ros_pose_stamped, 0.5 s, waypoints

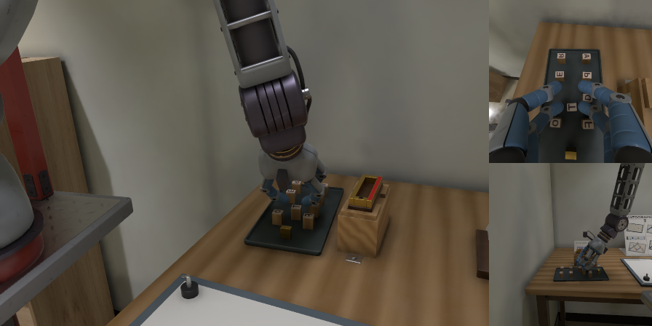R 653 343 836, 0 63 -78, 100 -2 -1, 24, tips 18 -20 146, 18 19 146, -18 19 146, -18 -19 146. Base. Camera 776 -327 1148, -29 89 -35, 96 29 -6
pose: {position: {x: 0.6526, y: 0.3432, z: 0.8357}, orientation: {x: -0.674, y: -0.661, z: -0.233, w: 0.236}}
gripper: {position: 0.0237}
thumb: {thumb_x: 0.0184, thumb_y: -0.0204, thumb_z: 0.1463}
index: {index_x: 0.0184, index_y: 0.0193, index_z: 0.1462}
middle: {middle_x: -0.0184, middle_y: 0.0193, middle_z: 0.1462}
ring: {ring_x: -0.0184, ring_y: -0.0193, ring_z: 0.1462}
base: {forward: 0.0000, left: 0.0000, turn_left: 0.000}

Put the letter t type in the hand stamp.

pose: {position: {x: 0.6533, y: 0.3436, z: 0.8213}, orientation: {x: -0.681, y: -0.652, z: -0.239, w: 0.232}}
gripper: {position: 0.0231}
thumb: {thumb_x: 0.0184, thumb_y: -0.0196, thumb_z: 0.1465}
index: {index_x: 0.0184, index_y: 0.0190, index_z: 0.1464}
middle: {middle_x: -0.0184, middle_y: 0.0199, middle_z: 0.1467}
ring: {ring_x: -0.0184, ring_y: -0.0189, ring_z: 0.1464}
base: {forward: -0.0001, left: -0.0002, turn_left: 0.000}
